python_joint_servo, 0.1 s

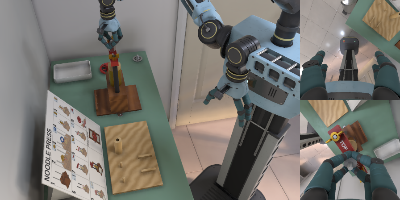R joints 41 124 -53 94 115 -84 42, 260 -616 346, -3 2 -100, 43 -90 -3, 0, tips 20 -1 128, 19 9 128, -19 5 130, -19 -5 130. L joints 123 18 -89 115 -57 87 7, 285 -13 412, 0 0 -100, 0 -100 0, 112, tips 19 66 131, 19 -66 131, -19 -66 131, -19 66 131. Torso joints 842. Base. Camera 906 263 1083, -50 -50 -71, -71 70 1
right.servo_j([0.711, 2.156, -0.925, 1.638, 2.002, -1.465, 0.725])
right.gripper.move(0.000)
right.move_thumb(0.020, -0.001, 0.128)
right.move_index(0.019, 0.009, 0.128)
right.move_middle(-0.019, 0.005, 0.130)
right.move_ring(-0.019, -0.005, 0.130)
left.servo_j([2.139, 0.313, -1.545, 2.010, -0.995, 1.523, 0.119])
left.gripper.move(0.112)
left.move_thumb(0.019, 0.066, 0.131)
left.move_index(0.019, -0.066, 0.131)
left.move_middle(-0.019, -0.066, 0.131)
left.move_ring(-0.019, 0.066, 0.131)
torso.move(0.842)
base.move(0.000, 0.000, 0.000)

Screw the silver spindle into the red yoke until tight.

right.servo_j([0.635, 2.187, -0.905, 1.633, 2.049, -1.422, 1.279])
right.move_thumb(0.018, 0.025, 0.108)
right.move_index(0.019, -0.028, 0.097)
right.move_middle(-0.019, -0.035, 0.092)
right.move_ring(-0.019, 0.036, 0.092)
left.servo_j([2.139, 0.310, -1.546, 2.007, -0.996, 1.523, 0.118])
